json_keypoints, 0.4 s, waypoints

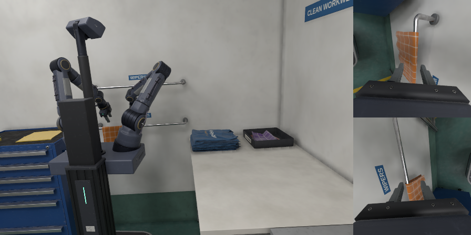R 460 -116 1054, 58 0 -82, -82 0 -58, 45. L 460 117 1056, 57 0 -82, 82 0 57, 45. Base. Camera -1209 -605 1420, 97 12 -22, 11 -99 -7
{"right": {"points": [390.6, -115.5, 1152.4, 486.4, -115.9, 1073.1, 433.0, -115.8, 1035.5]}, "left": {"points": [391.7, 117.6, 1154.1, 487.1, 117.3, 1074.4, 433.9, 117.1, 1037.2]}, "base": [0.0, 0.0, 0.000]}

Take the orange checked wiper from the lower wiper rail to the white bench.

{"right": {"points": [390.1, -116.4, 1152.5, 486.0, -116.5, 1073.3, 432.7, -116.3, 1035.6]}, "left": {"points": [391.3, 116.6, 1154.3, 486.8, 116.6, 1074.7, 433.6, 116.5, 1037.4]}, "base": [-26.9, 35.9, 0.084]}
